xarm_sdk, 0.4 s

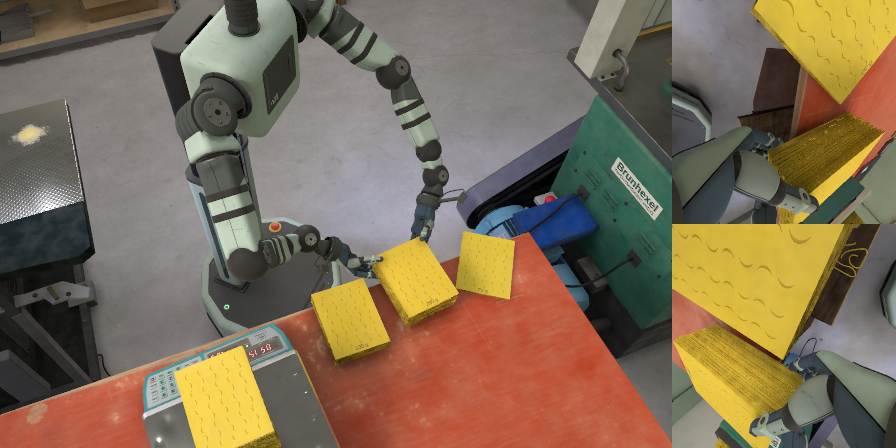R 454 -149 43, 95 28 13, 13 3 -99, 64, tips 13 2 106, 17 79 107, 3 78 106, -10 77 102. L 528 -55 46, 9 -98 18, -1 18 98, 66, tips 13 -1 106, 18 -79 107, 4 -79 106, -10 -79 103. Camera 666 -886 1352, -23 51 -83, 91 41 0
right.set_servo_cartesian([453.8, -149.4, 43.1, -82.7, -0.5, -73.6])
right.set_gripper_position(674)
right.move_thumb(13.5, 2.1, 106.1)
right.move_index(16.6, 79.2, 106.7)
right.move_middle(3.3, 77.9, 105.6)
right.move_ring(-10.3, 76.9, 102.4)
left.set_servo_cartesian([527.6, -54.5, 45.8, 79.6, 0.5, 5.2])
left.set_gripper_position(693)
left.move_thumb(13.4, -0.9, 106.1)
left.move_index(17.6, -79.3, 106.6)
left.move_middle(3.5, -79.1, 105.6)
left.move_ring(-10.2, -78.7, 102.6)

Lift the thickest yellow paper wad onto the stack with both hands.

right.set_servo_cartesian([454.6, -149.2, 75.0, -82.3, -0.6, -73.6])
right.set_gripper_position(518)
right.move_thumb(11.7, 17.1, 106.7)
right.move_index(16.8, 70.6, 108.3)
right.move_middle(3.6, 68.9, 105.1)
right.move_ring(-10.1, 73.5, 102.6)
left.set_servo_cartesian([527.6, -54.9, 77.4, 79.5, 0.5, 5.2])
left.set_gripper_position(533)
left.move_thumb(13.0, -17.7, 107.2)
left.move_index(16.9, -70.5, 108.0)
left.move_middle(3.6, -70.2, 105.2)
left.move_ring(-10.2, -74.0, 102.6)
